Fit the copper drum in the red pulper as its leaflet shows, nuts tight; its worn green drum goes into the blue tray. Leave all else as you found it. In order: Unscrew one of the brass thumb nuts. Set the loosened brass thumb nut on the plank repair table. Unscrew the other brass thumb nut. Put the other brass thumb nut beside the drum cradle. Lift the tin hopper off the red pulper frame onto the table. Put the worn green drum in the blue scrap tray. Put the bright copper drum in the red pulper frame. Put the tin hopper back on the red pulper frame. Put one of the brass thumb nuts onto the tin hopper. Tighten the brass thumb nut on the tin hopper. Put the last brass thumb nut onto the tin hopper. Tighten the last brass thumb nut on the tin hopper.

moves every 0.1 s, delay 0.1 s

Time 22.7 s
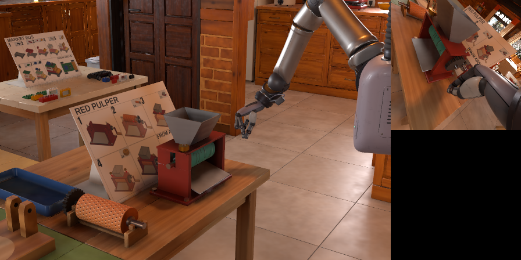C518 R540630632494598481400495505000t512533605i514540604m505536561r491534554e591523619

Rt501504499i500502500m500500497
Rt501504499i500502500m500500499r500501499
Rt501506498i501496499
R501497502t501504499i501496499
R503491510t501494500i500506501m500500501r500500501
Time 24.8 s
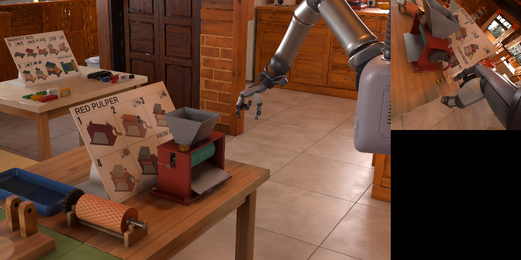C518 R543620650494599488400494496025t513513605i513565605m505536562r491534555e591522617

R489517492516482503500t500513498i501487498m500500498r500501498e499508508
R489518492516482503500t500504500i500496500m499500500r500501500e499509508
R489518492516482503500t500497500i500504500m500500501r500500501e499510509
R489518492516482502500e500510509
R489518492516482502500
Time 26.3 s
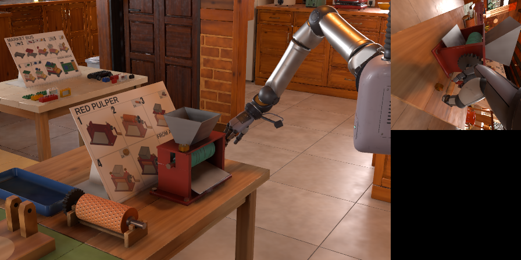C518 R529643644462587533431497427024t513514604i513565605m505536562r491534556e596541634

R491517495512483510500
R494512496509488507500
hold
hold
hold
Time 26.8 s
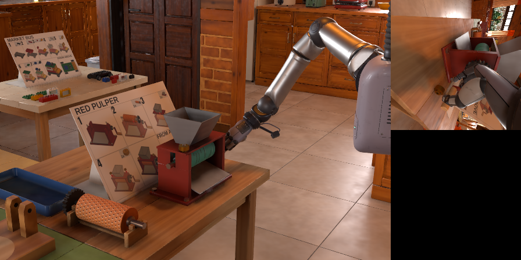C518 R526647643450579535443500417024t513514604i513565605m505536562r491534556e598548637

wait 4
R499499499
hold
hold
hold
R495508502
R491515505500499500500
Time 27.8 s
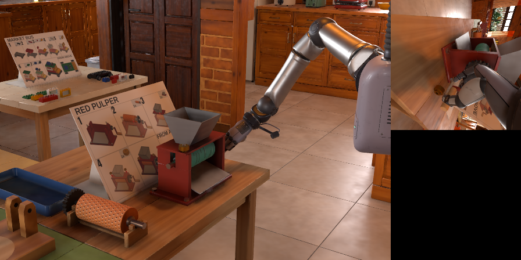C518 R526647643449579535444500417024t513514604i513565605m505536562r491534556e597549636

R488519507
R489518507
R490515505
R492513504
R493511503
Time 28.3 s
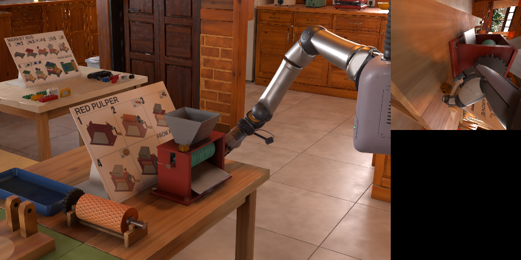C518 R521654646449579534444500417024t513514604i513565605m505536562r491534556e590555635

R494510503
R496507502
hold
hold
hold
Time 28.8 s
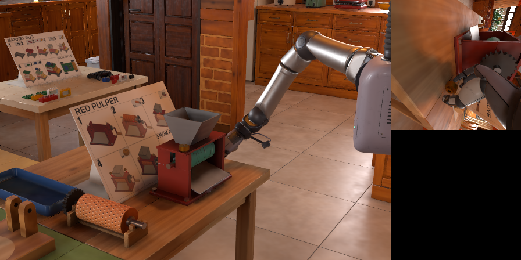C518 R520657647449579534444500417024t513514604i513565605m505536562r491534556e588558635

R500499499
hold
Rt500505500i500496500
Rt500506500
Ri500496500
Rt500504500i500496500
Rt500504500i500496500
Rt500504500i500496500
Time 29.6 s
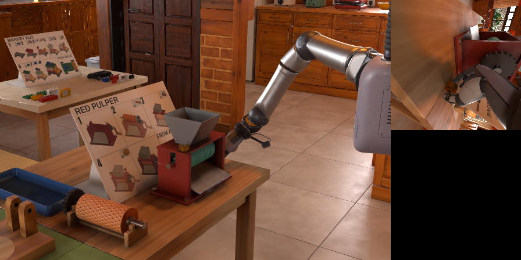C518 R520657647449579534444500417016t513520604i513560605m505536562r491534556e588558635

Rt500504500i500496500
Rt500504500i500496500
Rt500504500i500496500
Rt500504500i500496500
Rt499504500i500496500
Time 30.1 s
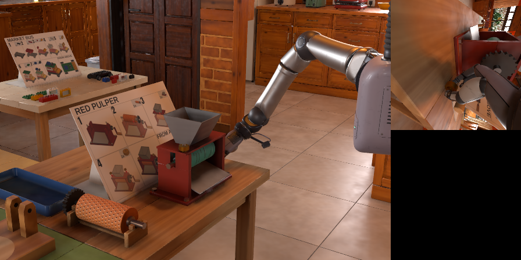C518 R520657647449579534444500417007t513526605i513554605m505536562r491534556e588558635

Rt499504500i500496500
Rt499500500i500497500
Rt501505498i501495498m500500499r500500499
Rt501509497i501492497m500500497r500500497
Rt501510496
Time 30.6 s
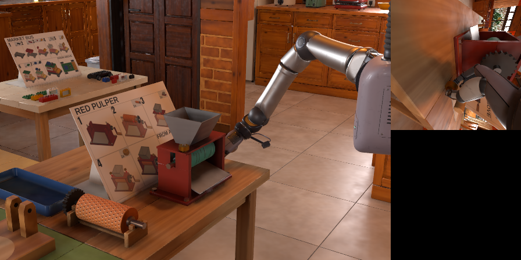C518 R520657647449579534444500417004t513528604i513551605m506536562r491534555e588558635

Rt501510497i501493498m500500497
Rt501508498m500500497r500500498
Rr500500498
Rm500500497r500500498
hold
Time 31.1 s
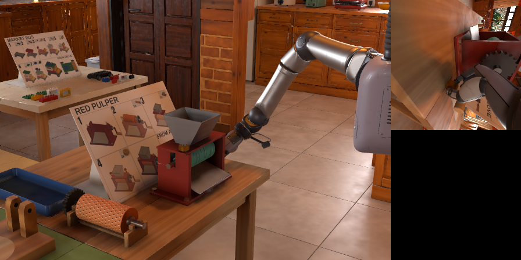C518 R520657647449579534444500417002t513529604i513551605m506537558r491534551e588558635

Rm500500497r500500498
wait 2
Rm500501498r500501498
hold
R501499500
hold
Rr500501499
hold
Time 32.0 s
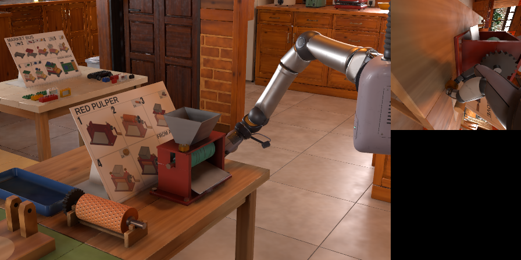C518 R520657647449579534444500417002t513529604i513551605m506538553r491535547e588558635

hold
R505493496500499500500
R511489492500497500500
R520488485500492500500
R527492480500486501500
R532495477500481500500e512489503
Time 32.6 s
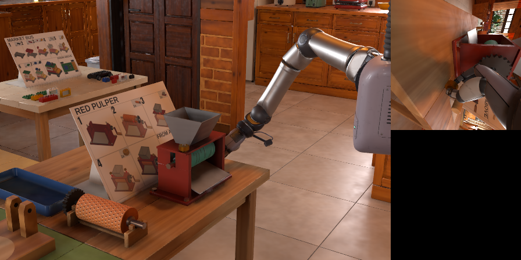C518 R523655645448579532448500414002t513529604i513551605m506538553r491536547e591554635

R533498476500479500500t501509497i501492497r500501500
R530498478500481500500t501511497i502490497
R525499481499484500500t501513496i502488496
R518501486499488500500t501515495i502486495
R512505490500492500500t502516494i503484494
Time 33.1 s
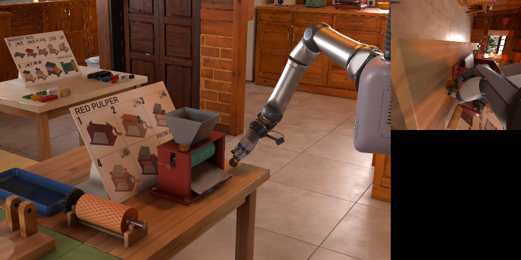C518 R535654636441579518471500404001t513530604i513550605m506538553r491537547e594551636

R506507494t502517493i503483493
R503508497t502514494i503486494
R501506499t501508497i500491497
Rt501506498i501493498
hold
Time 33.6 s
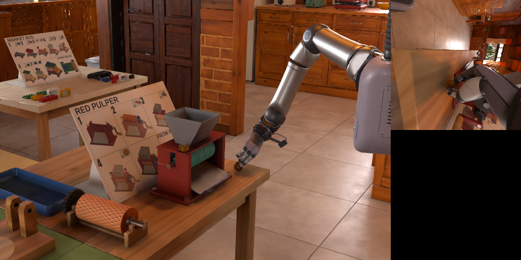C518 R537657634440579515476500403002t513530604i514550605m506538553r491537547e593554636

R500499499t501509497i501491497
Rt501511496i501489496
Rt501513495i502487495
Rt501511497i502490497
Rt500503499i500497499
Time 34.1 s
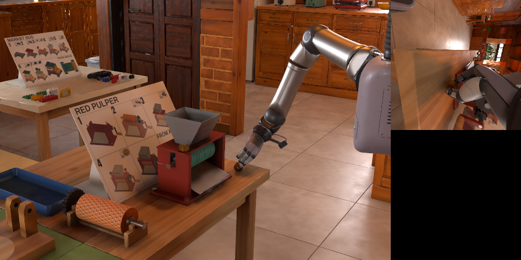C518 R537657634440579515476500403001t513530604i513550605m506538553r491537547e593554636

Rt500499500i500501500
Rt500497500i500502500
Rt500496500i500503500
Rt500496500i500504500
Rt500487500i500514500m500499504r500499503
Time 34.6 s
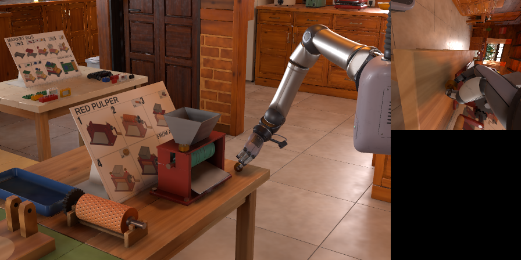C518 R537657634440579515476500403006t513526604i513553605m506538553r491537547e593554636

Rt500485500i500516500m500498506r500497505
Ri499512500m500498506r500498505
Rt499492500m500500505r500499505
Rm499501504r500500504
hold
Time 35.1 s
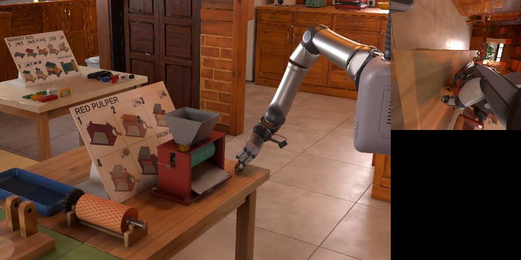C518 R537657634440579515476500403029t513511604i512568605m506536560r491534553e593553636

hold
Rm500500501
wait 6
R500498499
R503490498
R506482498
R507477497500503500500
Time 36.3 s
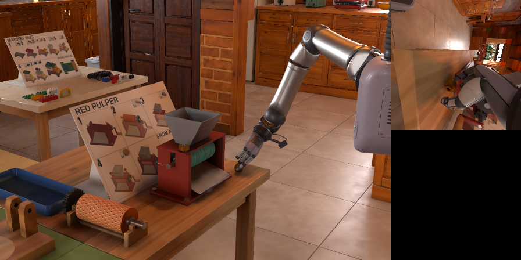C518 R537656634440579515476500403030t512510604i512568605m505536562r491534555e594551636

R506477497500508500500
R504483497500514500500
R501489497500519499500e530495508
R499495497499523499500e538505512
R498497498499524500500e544514514
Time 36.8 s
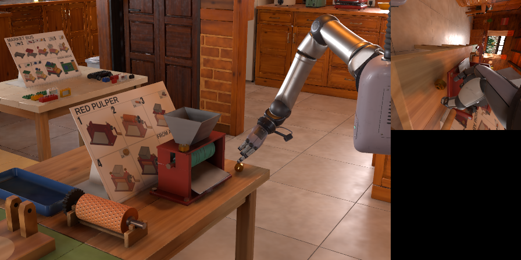C518 R539649634442579522464500407030t512510604i512568605m505536562r491534555e600546637

R499498498500523500500
R498498496499520500500e537520510
R498498494498519499500e512507503
R497498494499520499500e482489495
R497498496500523499500
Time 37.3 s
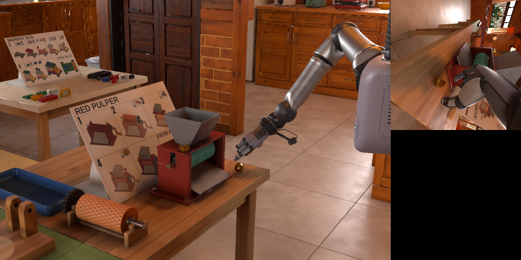C518 R538648633453579538436498423030t512510604i512569605m505536562r491534555e613551641

R497499498501525498500
R498500500500526499500
R498500500500526499500
R498499500500526499500
R497499499500525499500
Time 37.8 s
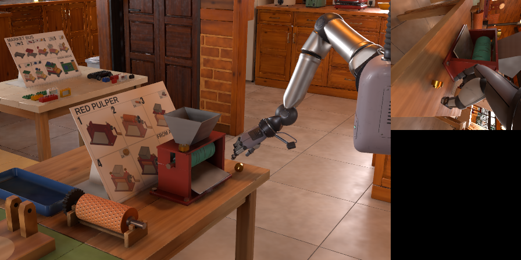C518 R537648633468580551414499448030t512510604i512569605m505536562r491534555e597543635

R497499498500525499500
R497499498500525500500e474498487
R497498498500525500500
R498498499500525500500
R498498499500525499500
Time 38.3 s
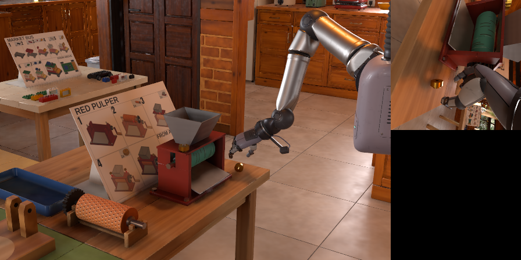C518 R537648633488581558402499480030t512510604i512569605m505536562r491534555e587542629

R497498499500525500500
R497498499500525500500
R497498498499525500500
R497499498499522500500e485502489
R498499499500515500500
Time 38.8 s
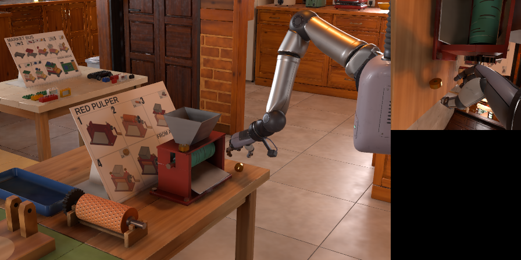C518 R536647633508581558401500514030t512510604i512569605m505536562r491534555e578542624

hold
R500499499
R500499499500501500500
hold
hold
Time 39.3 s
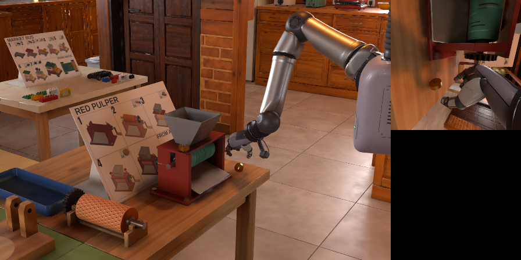C518 R536647633514581557403500524030t512510604i512569605m505536562r491534555e577542623

R501507497500502499500
R502515496500504499500
R502520496
R501520497
R501519498
R501516498e495516501
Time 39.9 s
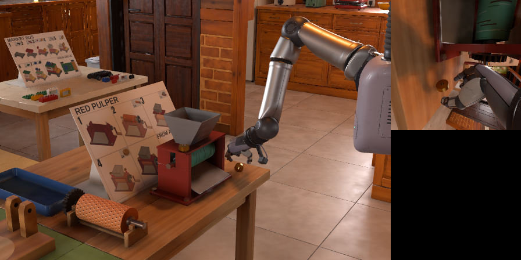C518 R536653632517581556404501527030t512510604i512569605m505536562r491534555e573548622

R501511499e498511502
Re500506502
hold
R500500499
hold
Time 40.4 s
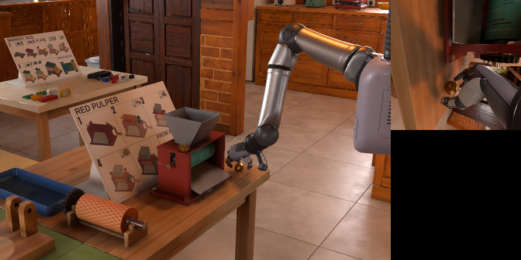C518 R537657632517581556404501527030t512510604i512569605m505536562r491534555e573551622

hold
Rt500505500i500495500
hold
Rt500505500i500495500
Rt500504500i500495500
Rt500504500
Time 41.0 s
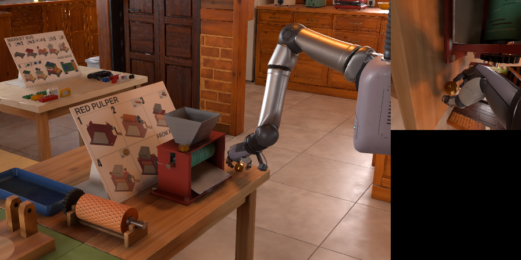C518 R537657632517581556404501527023t513515604i512563605m505536562r491534555e572551622

Ri500496500
Rt500504500i500496500
Rt500504500i500496500
Rt500504500i500496500
Rt500504500i500496500
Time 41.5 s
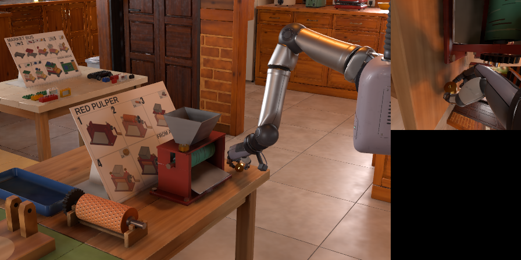C518 R536657632517581556404501527015t513520604i512558605m505536562r491534555e572551622

Rt500499500i501500500
Rt500506499i501493499m500500499
Rt501514496i502486496m500500497r500500497
Rt502520494i503481494
Rm500500497
Rt502519494i503481493m500500497r500500498
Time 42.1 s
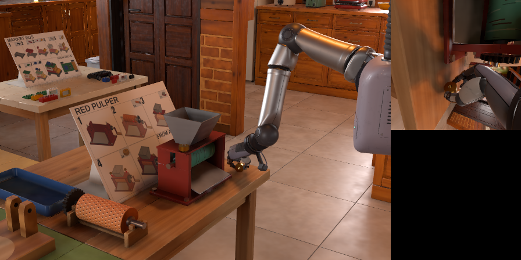C518 R536657632516581556404501527012t513522604i514557605m505536559r491534552e572551622

Rr500500498
Ri501481493m500500497r500500498
Rr500500498
hold
Rm500500498r500501498
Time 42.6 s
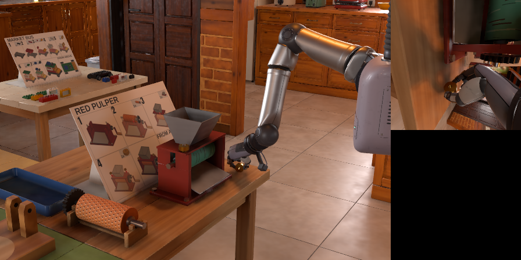C518 R537657632517581556404501527012t513522604i513556605m505536556r491534550e572551622

R500498499
R500490499
R500483500498500501500i503482494m500501498r500501498
R501483501492500503500
R501488501485500504500
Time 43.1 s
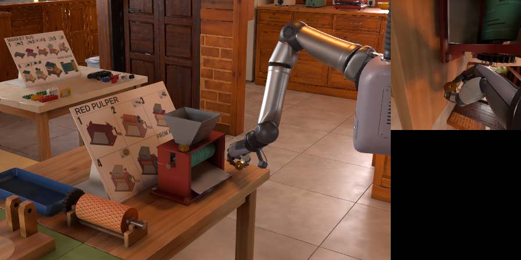C518 R536654632516582555404501527012t513522604i513556605m505537553r491536547e573549622

R502493502480500506500
R502496503477500506500e543495528
R501497502476500507500
R501498503476500507500
R501498502476500507500
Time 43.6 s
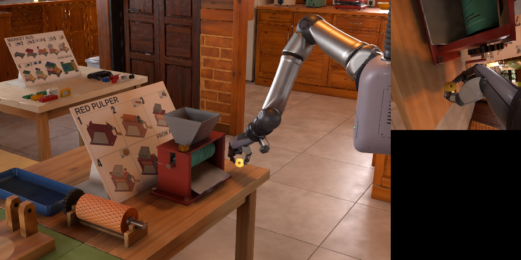C518 R537653633508596528404500527013t513522604i513556605m505537553r491536547e590546633

R502499502476500507500
R502499503475500507500
R502499503475500507500
R501499503476500507500
R501499503476500507500
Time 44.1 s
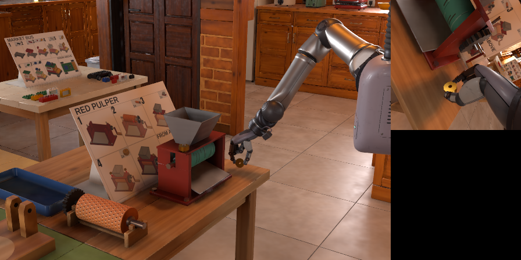C518 R537653633499600495404500527013t513522604i513556605m505537553r491536547e605550639

R501500503476500507500
R501501503476500506500
R501501503476500506500
R501501503476500507500
R501500503476501507500
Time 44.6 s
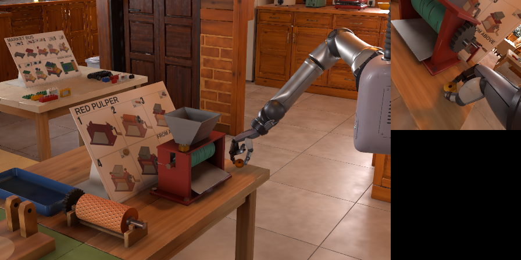C518 R537653633490592463404501527013t513522604i513556605m505537553r491536547e614559642

R502500503476501507500
R502501503476500507500
R502501503476500507500
R501503503479500506500
R500504502483501505500
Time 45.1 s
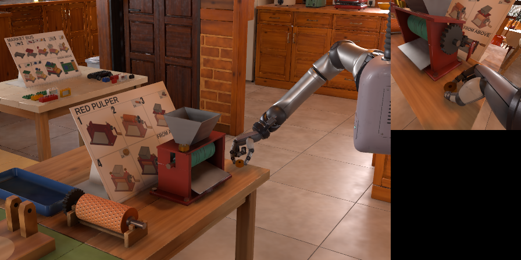C518 R537653634482574435404501527013t513522604i513556605m505537553r491536547e615567643

R500507500489500504500
R500509499
R500511499
R500511499499500500500
R500509499
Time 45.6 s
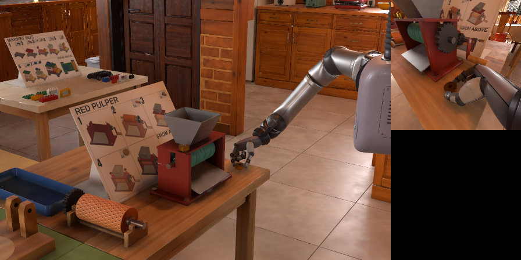C518 R537656634480567429404500527013t513522604i513556605m505537553r491536547e612571642

hold
hold
hold
R501499499
hold
Rt502515496i502486496
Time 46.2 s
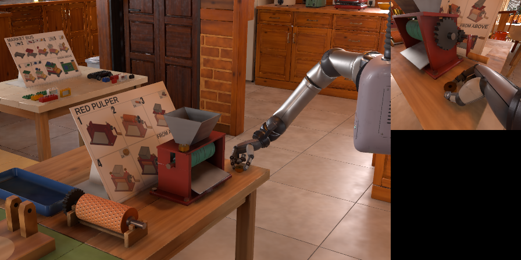C518 R537658634480567428404500527013t513522604i513556605m505537553r491536547e610572642

Rt501505499i501495499
Rt500499500i500501500
Rt500498500i500502500
Rt500497500i500503500
Rt500496500i500504500
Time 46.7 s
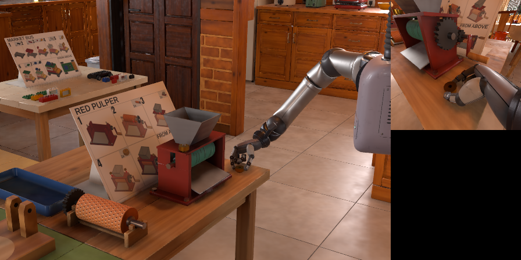C518 R537658634480567428404500527016t513520604i513559605m505537553r491536547e610572642

Rt500491500i500508500m500499504r500499504
Rm500498506r500498505
Rm500499507r500498507
Rm500500505
Rm500501504r500500504
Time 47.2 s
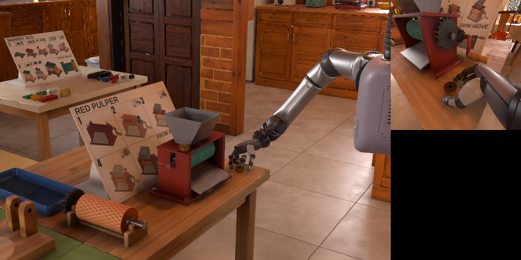C518 R537658634480567428404500527028t513511604i513567605m505536559r491534553e610572642

hold
hold
Rm500500501
R500498499
R500489501
R500477502
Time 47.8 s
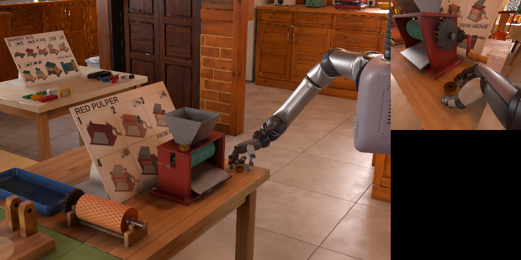C518 R537658634480567428404500527029t513511604i513567605m505536562r491534555e610572642

R501464503502500499500
R502457502504501498500
R502461499509502495500
R500469496513503493500
R499475494516503492500e505464497
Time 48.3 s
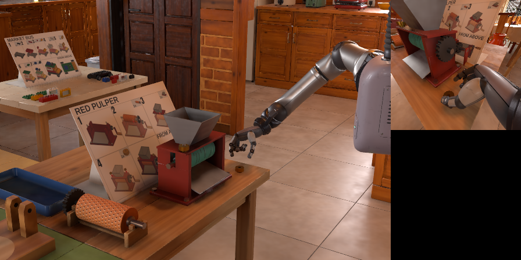C518 R538645635482571432404503528029t513510604i513567605m505536562r491534555e622564643

R498477494519504491500e492450493
R500477495520504490500e483442489
R502477496521505489500
R502477496521505489500
R502478495521505489500
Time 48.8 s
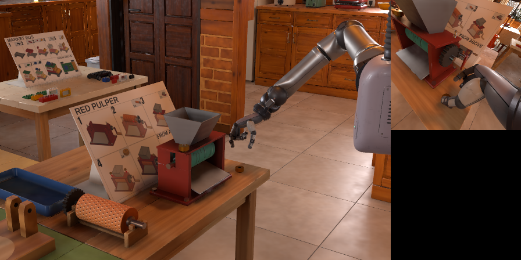C518 R538637633489588453406507535029t513511604i513567605m505536562r491534555e616543639

R501479494521504488500
R501479493521504488500
R501479493521504489500
R501477493520504490500
R500471494515503492500
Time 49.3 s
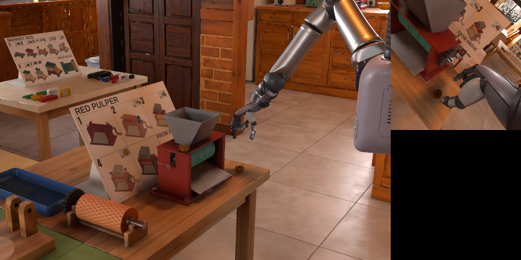C518 R539629632502598480410510543029t513511604i513567605m505536562r491534555e600521622

R500464496
R500468498
R501479499
hold
hold
